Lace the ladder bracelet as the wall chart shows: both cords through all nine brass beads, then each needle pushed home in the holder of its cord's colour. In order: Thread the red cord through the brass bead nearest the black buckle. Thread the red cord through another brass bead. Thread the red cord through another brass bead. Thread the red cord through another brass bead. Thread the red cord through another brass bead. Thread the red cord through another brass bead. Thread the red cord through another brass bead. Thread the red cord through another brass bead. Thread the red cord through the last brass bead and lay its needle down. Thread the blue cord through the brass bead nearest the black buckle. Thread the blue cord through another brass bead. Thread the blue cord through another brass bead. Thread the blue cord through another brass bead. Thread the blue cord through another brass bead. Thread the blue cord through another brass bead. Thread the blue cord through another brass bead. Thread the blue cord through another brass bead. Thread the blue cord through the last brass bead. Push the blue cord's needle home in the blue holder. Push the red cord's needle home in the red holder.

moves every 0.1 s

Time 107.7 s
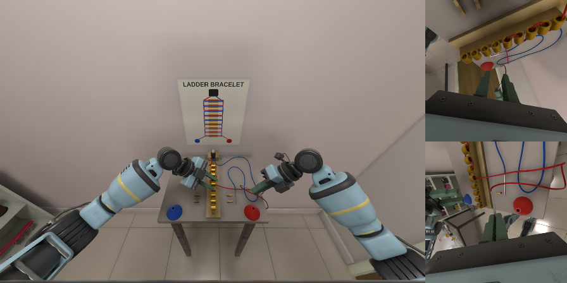C540 R537624321436577498577564507003e608608259 L506624331571570499542459581025e412602279 E500540

R460507503496508509500 L528500493510510500500
R473507503499504505500 L524504496507507500500
R482506502 L520509498504504500500
R490504501 L516511499
R495502501 L512511499
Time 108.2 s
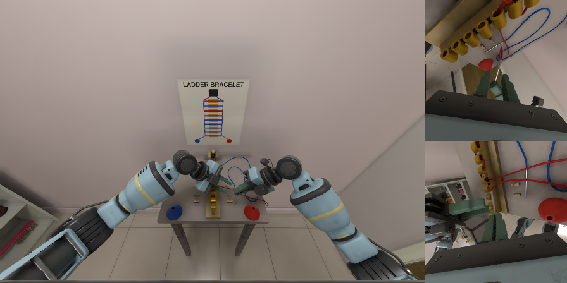C540 R523627322429571501571571499003e599613259 L519627329571570499550450570025e420603281 E500540

R498501500 L508508500
L505505500
L502502500
hold
hold
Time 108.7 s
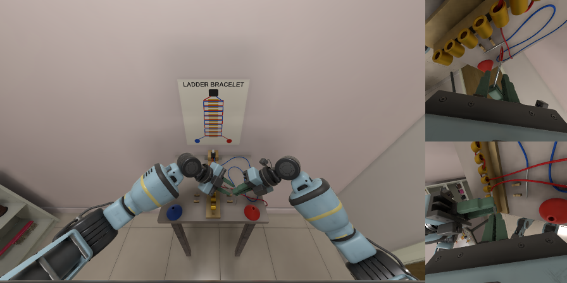C540 R522627322429571501571571500003e599613260 L521630328571570499550450570025e422604281 E500540

hold
L500500500500500500475
hold
hold
hold
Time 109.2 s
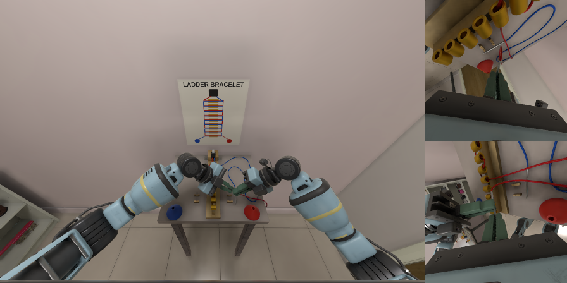C540 R522627322429571501571571500003e599613259 L521630328571570499550450570004e422604281 E500540

hold
hold
R500500501500500500521
hold
hold
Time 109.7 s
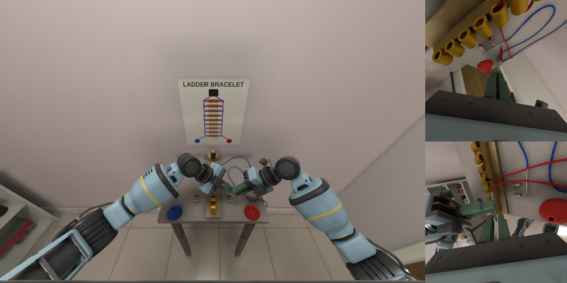C540 R522627322429571501571571500017e599613260 L521630328571570499550450570003e422604281 E500540

hold
R500500499
R503497499499500500500
R507494500 L500499501501500500500
R507492506 L500499501509508500500
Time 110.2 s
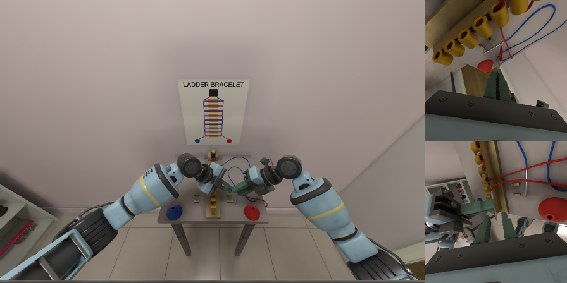C540 R524626322429571500571571499024e600612260 L521630328571570500550449570003e422604281 E500540

R506494513 L500500500519519500500
R504496518 L500501500528528500500e494492506
R501499520 L500501500533533500500
R499501518 L500500500536536500500
R497502514 L500500500536537500500
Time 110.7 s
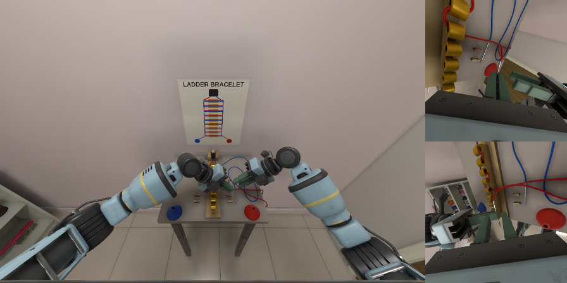C540 R525624331429571500571571499024e598609266 L521630328571570500570429504003e420601283 E500540

R496504508 L500500500536536500500
R494506503 L499500500534534500500
R494506501 L500500500528528500500
R496504500 L500500500519520500500
R498502500 L500500500511511500500
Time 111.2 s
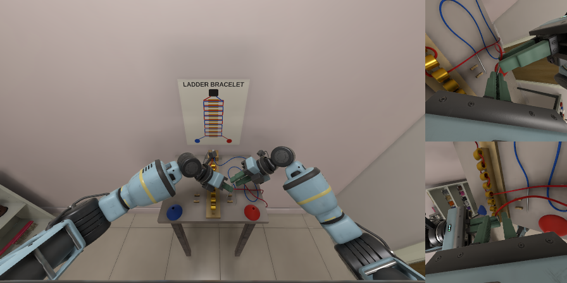C540 R523627333430571500571570499024e595610268 L521630329571570499551447432003e418598285 E500540

R499501500
hold
hold
hold
R500500500500500500476
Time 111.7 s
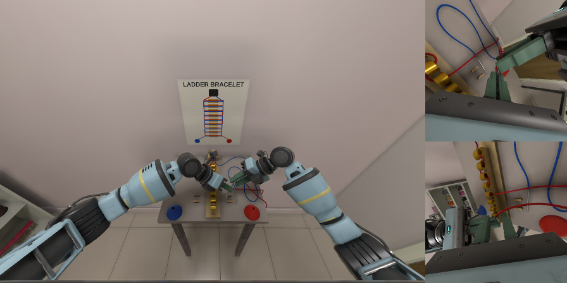C540 R522627333430571500571570499024e595610268 L521630329571570500549450429003e418598285 E500540

hold
hold
hold
hold
hold
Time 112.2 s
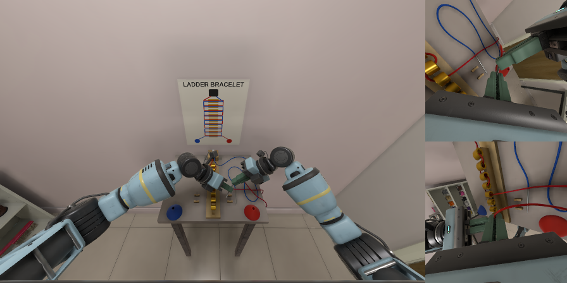C540 R522627333430571500571570499003e595610268 L521630329571570500549450429003e418598285 E500540

L500500500500500500523
hold
hold
hold
hold
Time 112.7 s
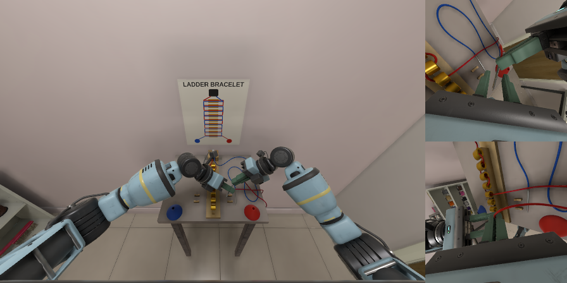C540 R522627333430571500571570499003e595610268 L521630329571570500549450429026e418598285 E500540

L498499500
R500500500499501500500 L496497500
R501501500497503500500 L491495501501502500500
R501503500494506500500 L486493503504504500500
R502505500489511500500 L479495505508508500500
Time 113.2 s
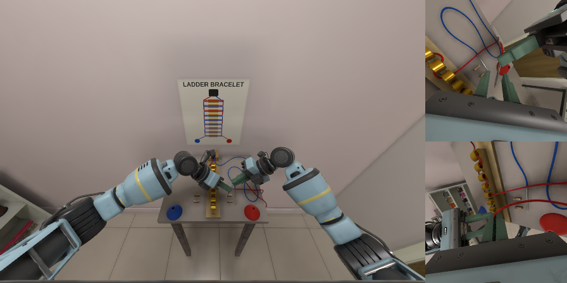C540 R523628333430571500571570492003e595610267 L517628329571570500547452426026e415597285 E500540

R503507500484516500500 L472497506512513500500
R503509501480520500500 L469502508516516499500
R504510501477523500500 L468506510519518499500
R504510501477524500500 L471512509518518500500
R503510501477523500500 L476515507516516500500
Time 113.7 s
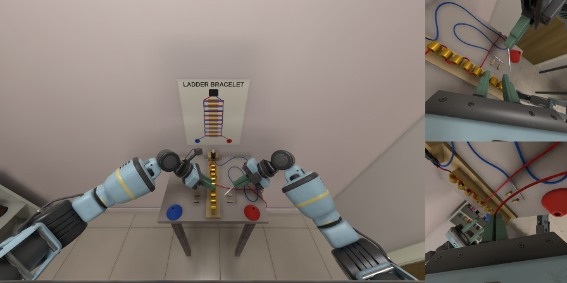C540 R525632333430571500558558443003e593612265 L501630334572570500522477405026e405595282 E500540

R502512501476523500500 L481519506513513500500
R501513502476524500500 L484521505511511500500
R500514502476524500500 L487521503509509500500e497502496
R500514501476524500500 L490518503507507500500
R499513501479522499500 L493513503506505500500
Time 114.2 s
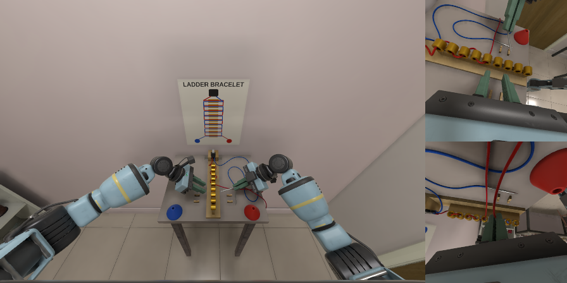C540 R525639334429571499523522405003e589615264 L493640336572570499503496400026e402597279 E500540

R499512501482518499500 L496509501503503500500
R500508501486513500500 L498504500502502500500
R500505501491509500500
R500503501495505500500
hold
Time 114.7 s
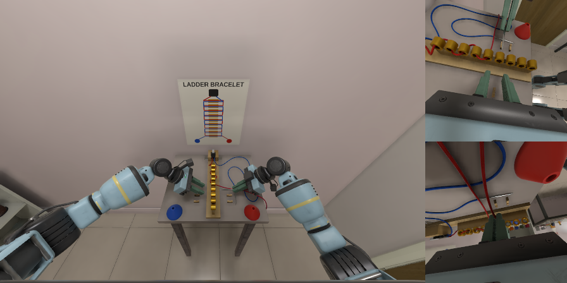C540 R525644335430571499501499400003e586616263 L492642337572570500499500400026e402597278 E500540

hold
hold
hold
hold
hold
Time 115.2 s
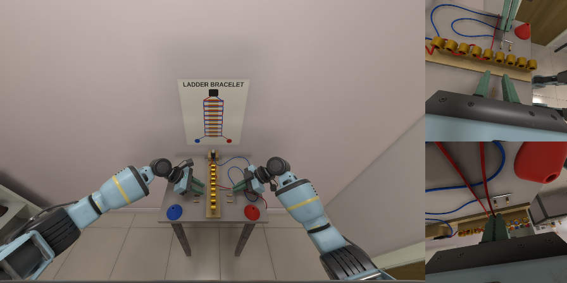C540 R525644335430571499501499400003e586616263 L492642337572570500499500400026e402597278 E500540

hold
hold
hold
hold
hold
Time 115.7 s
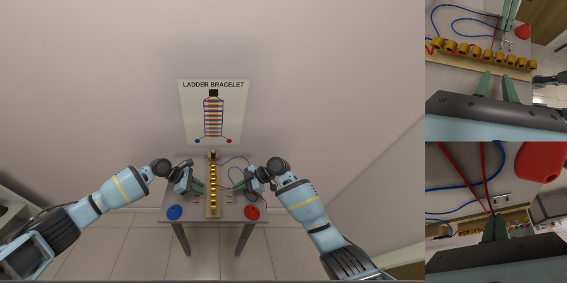C540 R525644335430571499501499400003e586616263 L492642337572570500499500400026e402597278 E500540

R498500500 L501501500
R496500500 L502501500
R492500501 L504500500500500501500
R488500501 L505500500
R485500501 L506500500
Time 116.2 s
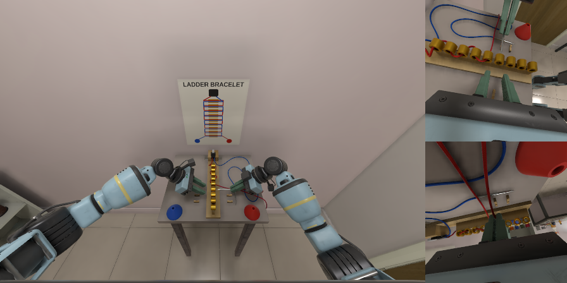C540 R521644335430571499501499400003e584616264 L494643337571570500499500400026e403597279 E500540

R483500500 L505500500
R482499500 L503499500
R481499500
R482500500 L501500500
R483500500
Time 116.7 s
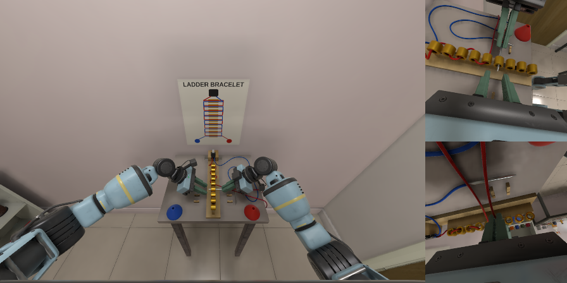C540 R512643335430571499501499400003e578617265 L495643337571570500499500400026e404598279 E500540

R488500500
R492500500
hold
hold
hold
hold
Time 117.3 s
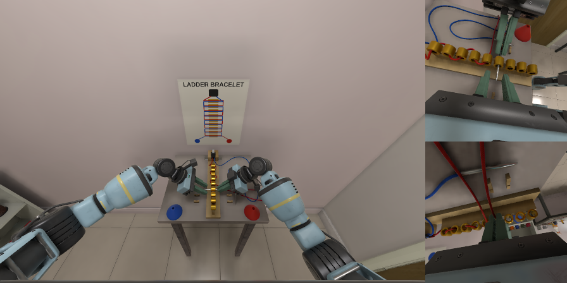C540 R508643335430571499501499400003e576617266 L495643337571570500499500400026e404598279 E500540

R500500500 L500500500500500500474
hold
hold
hold
hold
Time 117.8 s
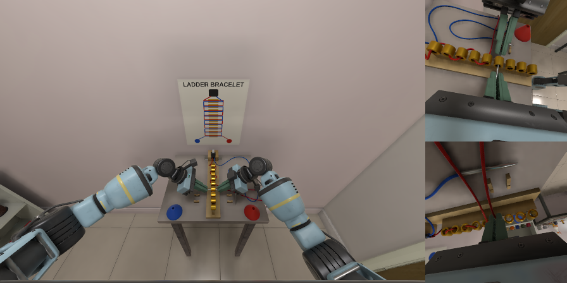C540 R508643335430571499500499400003e576617266 L495643336571570499499500400003e404598279 E500540

hold
hold
hold
R500500500500500500522
hold
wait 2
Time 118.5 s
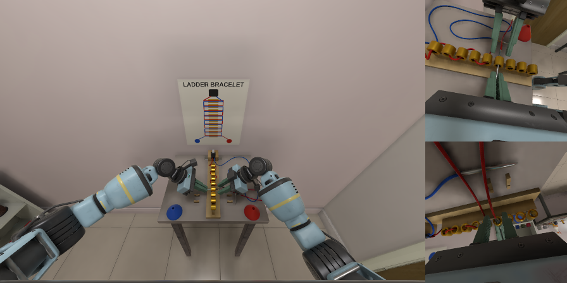C540 R508643335430571499500499400025e576617266 L495643337571570500499500400003e404598279 E500540

R501499500 L498500500
R502496500 L493500500
R504492500 L485500500
R507488499501500500500 L475500499
R511484497502498500500 L464499500500499501500
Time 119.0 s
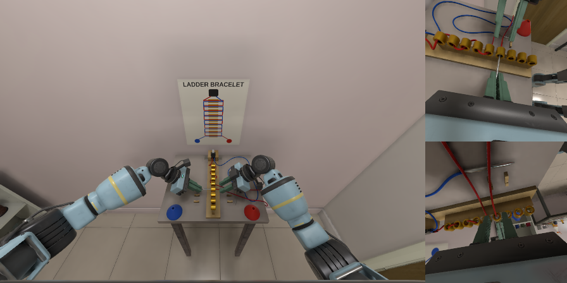C540 R510639335430571499501500400025e578616266 L487643336571570500500500400003e400597277 E500540

R515482493503496500500 L454496502500498503500
R518481491505495500500 L447493503501497504500
R519484488506494500500 L442492503501497505500e467482486
R517487488506494500500 L439491504501496506500
R512491491505496500500 L438489505501496507500
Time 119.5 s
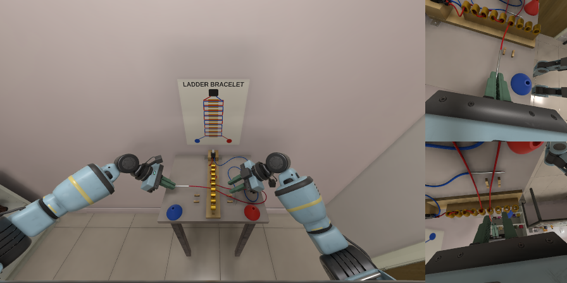C540 R520630329430571500510510401025e586616263 L456638338564577506506502400003e384589269 E500540

R506494495503497500500 L438488505502495508500
R503498498 L437489505502495508500
L437489505501495508500
L437489505501495507500
L437488505502495507500e483479487
